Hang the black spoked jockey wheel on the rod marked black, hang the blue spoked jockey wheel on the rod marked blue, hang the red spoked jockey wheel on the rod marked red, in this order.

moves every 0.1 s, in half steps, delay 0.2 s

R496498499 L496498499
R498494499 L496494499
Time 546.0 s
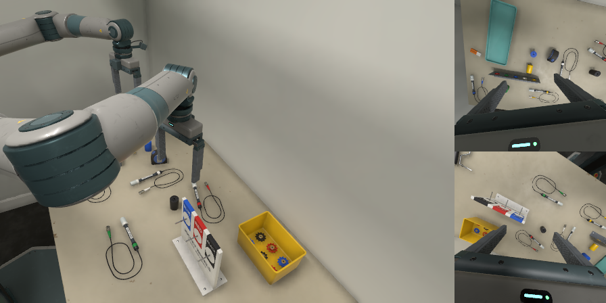C537 R483632401500600500421500561128e459558319 L415637512500600500579500438128e335580539

R498486499e503486503 L496486499e504490499
R498472499e503474503 L498474501e504478499
R496458499e503458503 L498460501e504462499
R496446499e502448506 L496448499e504450499
R496434499e499440504 L496434499e503442497
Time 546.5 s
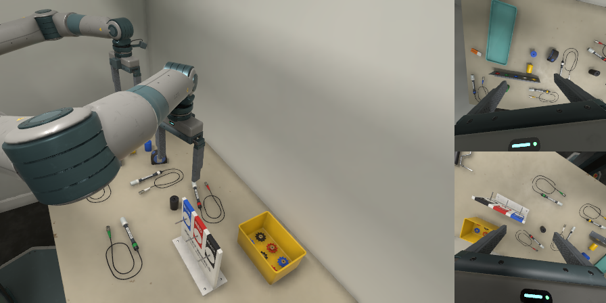C537 R483629401500600500421500561128e459554319 L415634512500600500579500438128e335577539

R496432499e499438504 L496432499e503442497
R496434499e499438504 L498434501e503442497
R498442499e502442506 L498442499e503446497
R498444499e504446505 L498444499e503448497
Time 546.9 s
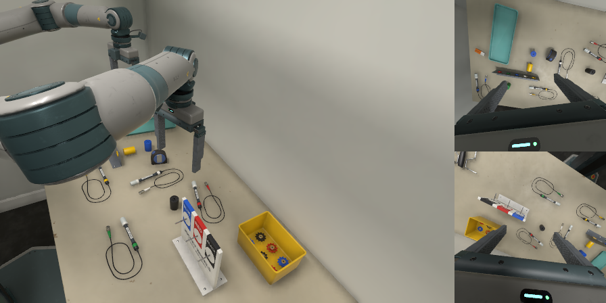C537 R483619401500600500421500561128e459545319 L415624512500600500579500438128e335567539

R498444499e504446505 L498444499e504448499
R496442499e503444503 L496442499e504446499
R496440499e504442505 L496442499e504446499
R496438499e502440506 L496440501e504444499
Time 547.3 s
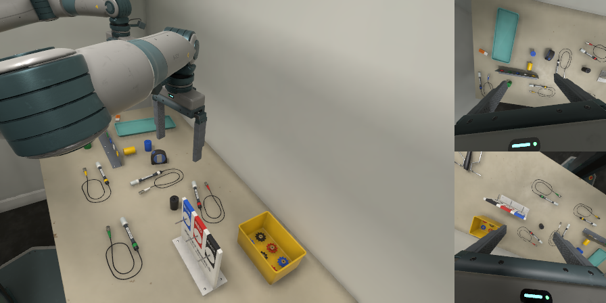C537 R483610400500600500421500561128e459536319 L415615512500600500579500438128e335558539

R496442499e502442506 L496442501e504446499
R496444499e502444506 L496444501e504448499
R496444499e502446506 L498444499e504448499
R498446499e504446505 L498448499e504450499
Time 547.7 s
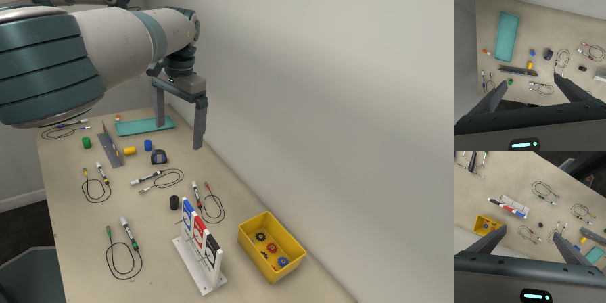C537 R483601401500600500421500561128e459526319 L415605512500600500579500438128e335549539

R498444499e504444505 L498444499e504448499
R498442499e504442505 L496444499e504446499
R496446499e504444505 L496446499e504448499
R496454499e505450505 L496456499e504454499
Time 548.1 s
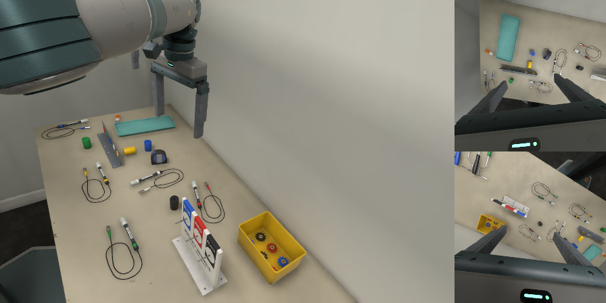C537 R483592400500600500421500561128e459517319 L415597512500600500579500438128e335540539

R496468499e505464505 L496468499e504468499
hold
hold
hold
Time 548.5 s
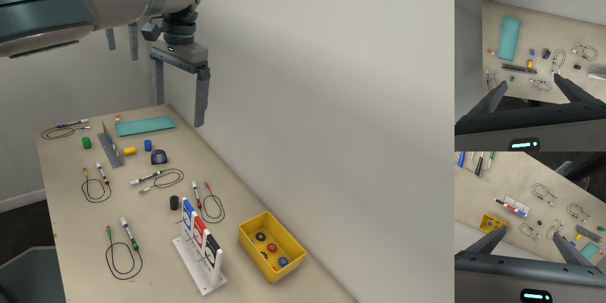C537 R483585401500600500421500561128e459511319 L415590512500600500579500438128e335534539

hold
B499497500
B496490501
B493481503
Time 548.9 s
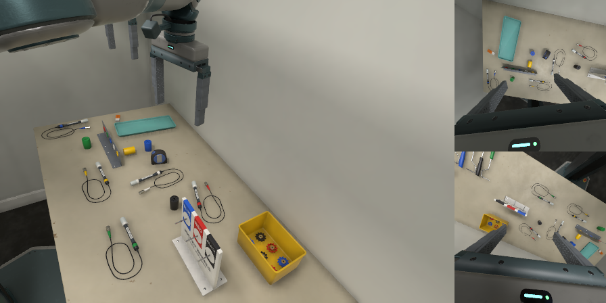C537 R483585401500600500421500561128e459511318 L415590512500600500579500438128e335533539

B490471505
B487463506
B485455506
B483450507
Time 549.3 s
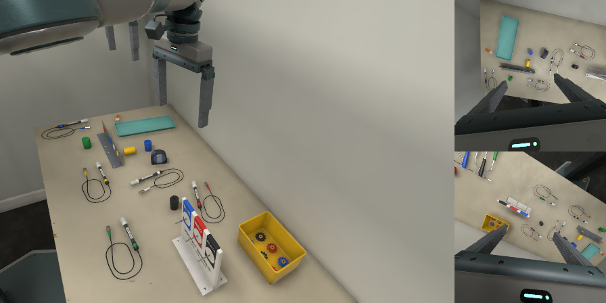C537 R489584393500600500420500560128e467511310 L420590503500600500580500439128e340533529

B481445508
B480442509
B480440509
B480440509
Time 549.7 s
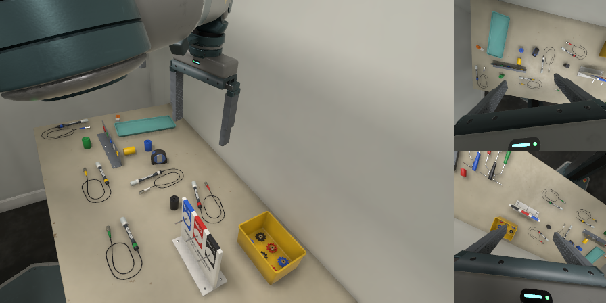C537 R503585376500600500419500559128e482511293 L432590484500600500581500441128e351533509

B480442508
B481445508
B482449507
B484454507
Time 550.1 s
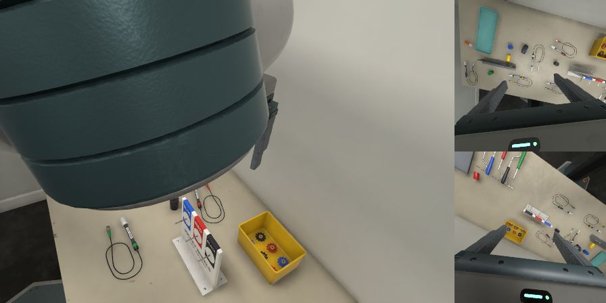C537 R517585360500600500418500557128e499511276 L443590467500600500582500443128e362533488

B486461506
B489469505
B492478503
B496487502
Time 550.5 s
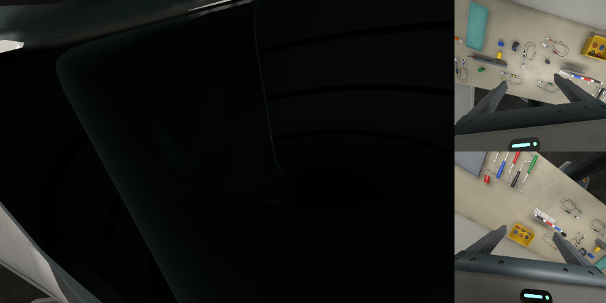C537 R528585347500600500417500555128e511510264 L452589453500600500583500445128e370534474

hold
hold
hold
hold
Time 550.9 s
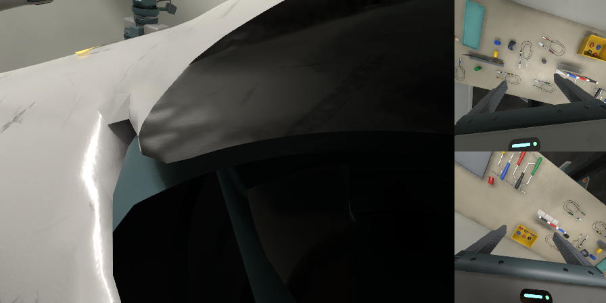C537 R531585345500600500416500555128e514510262 L454590450500600500584500445128e371534471

hold
hold
hold
hold
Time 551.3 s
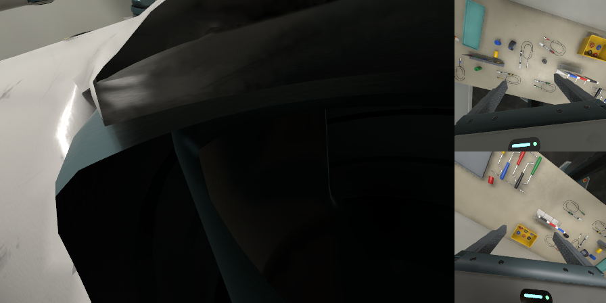C537 R531585345500600500416500555128e514511261 L454590450500600500584500445128e372533471

hold
hold
hold
hold
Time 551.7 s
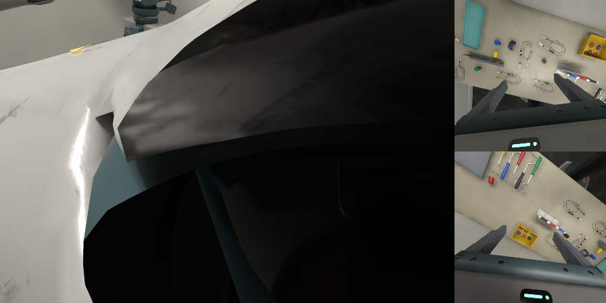C537 R531585345500600500416500555128e514511261 L454590450500600500584500445128e372533471

hold
hold
R498498498500498500500
R500500498500496500500
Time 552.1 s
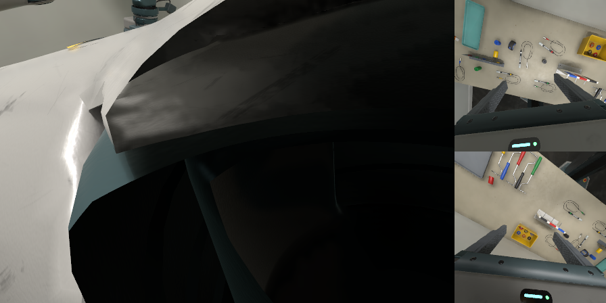C537 R531585345500600500416500555128e514511261 L454590450500600500584500445128e372533471

R506504497502492500500
R511508494502490500500
R517512493504484499500
R523516492504480499500e507526493
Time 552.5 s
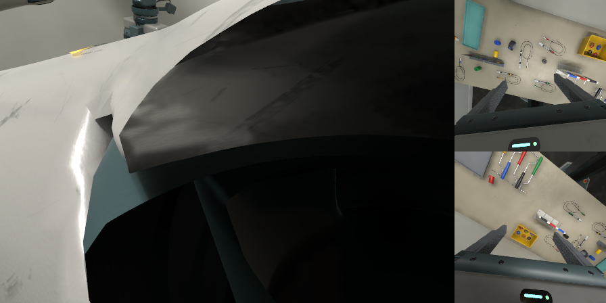C537 R532585345500600500415500552128e514513261 L454590450500600500584500445128e372533471

R529522491506476499500e506532491
R533526490506472499500
R535532490506468499500
R536536487506464497500
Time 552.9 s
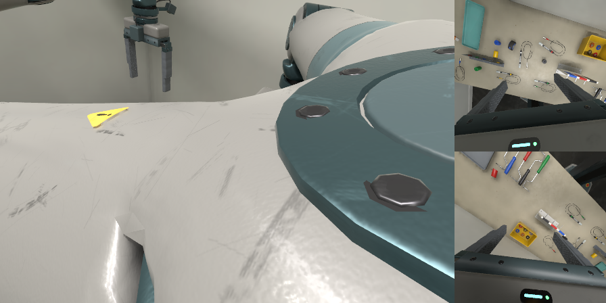C537 R537589343499600504408498540128e515518259 L454590450500600500584500445128e372533471

R539544489506460497500
R541550488506456497500
R541554490506452497500
R541562490505450495500e511572496
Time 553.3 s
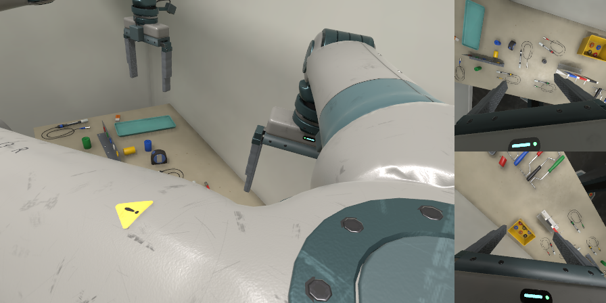C537 R544596342499600507402498519128e517528257 L454590450500600500584500445128e372533471

R538568495505446495500e512580500
R536574497505442495500e513588504
R533578502503440495500
R532582506503436493500e515598517 Le504502497
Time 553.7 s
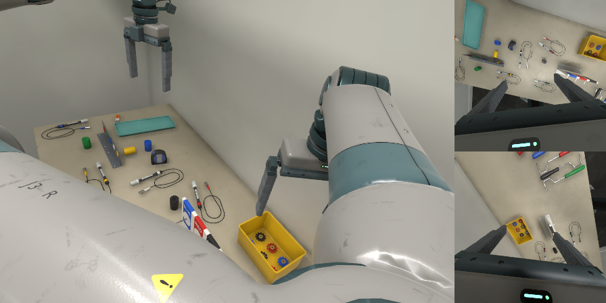C537 R551606341498600509400499493128e518539256 L454590450500600500584500445128e372534471

R527586511503434493500e513600524
R522588518503430493500e514590532
R517592525503428493500e513598538
R514588530501428494500e512594545
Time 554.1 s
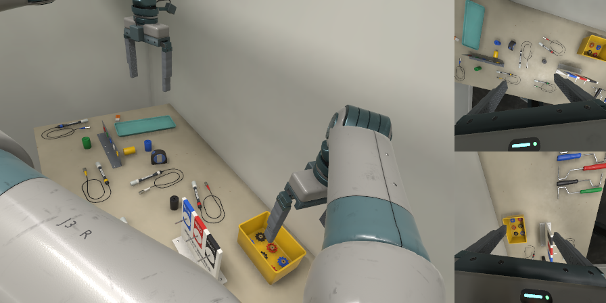C537 R556619343497599511409502458128e521553259 L454589450500600500584500445128e372533471

R509588537501426492500e511588549
R505586540501426492500
R502582544501426492500
R499578549499426494500e508576564
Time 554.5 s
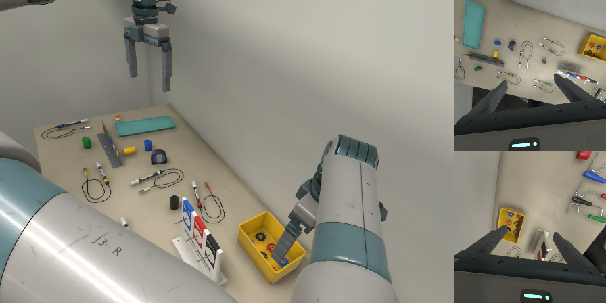C537 R559635348496599510435505425128e522567266 L454590450500600500584500445128e372534471

R495574552499426492500e509568570
R494568554499428492500e506562568
R492562556499430492500e504556568
R490556555499434492500e504550568
